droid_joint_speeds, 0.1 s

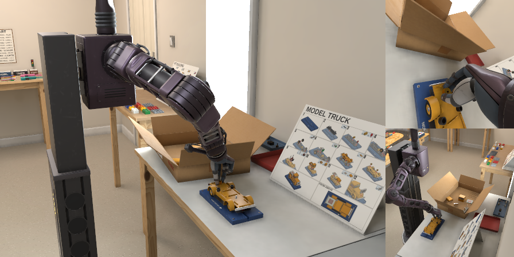R joints 52 79 -100 123 27 -23 38, 336 -226 58, 0 0 -100, 76 65 0, 10, tips 13 26 104, 20 48 105, 5 50 105, -8 36 47, -18 35 42. Torso joints 741. Base. Camera -217 -1262 575, 39 88 -28, 91 -41 -1

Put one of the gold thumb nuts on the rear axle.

[0.10, 0.00, -0.09, -0.04, 0.21, 0.09, -0.28, 1.00, 0.000, -0.040, 0.010, 0.005, 0.024, -0.001, 0.000, 0.030, 0.011, 0.000, 0.000, 0.000, 0.000, 0.000, 0.000, 0.000, 0.000, 0.000, 0.00]
